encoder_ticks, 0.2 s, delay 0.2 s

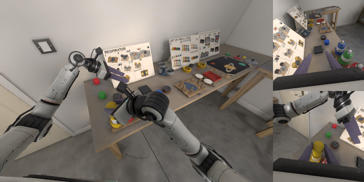R joints 32 1 -50 121 -152 85 7, 394 153 173, 36 70 -62, 89 -46 1, 48. L joints 45 31 -22 89 -105 77 -34, 609 134 187, 39 -69 -61, -87 -50 0, 63. Torso joints 380. Base. Head 6 45. Camera 151 8 532, 71 7 -70, 10 -99 0
2408,2062,1485,3428,323,3012,2123,48,2560,2398,1798,3057,851,2928,1663,63,380,0,0,2048,2114,2558

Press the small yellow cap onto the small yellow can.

2372,2089,1467,3412,308,2955,2106,44,2560,2398,1798,3057,851,2928,1663,63,380,0,0,2048,2114,2558
